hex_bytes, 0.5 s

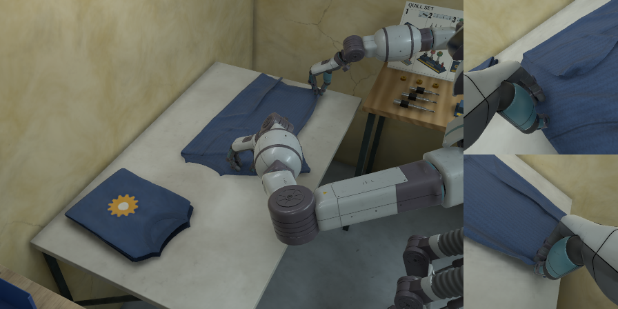R 371 1158 1744, -1 100 0, -91 -1 41, 0, tips 21 45 155, 30 64 155, 6 63 154. L 39 1168 1266, 0 100 0, 94 0 -35, 29, tips 21 -33 153, 30 -82 154, 6 -82 155. Base. Camera 1989, -1 66 75, 100 1 0

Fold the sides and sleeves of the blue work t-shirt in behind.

7607F48088017F782FFFF800800800800800800800800800800800800800800800BE7800800800800800800800800800800800800
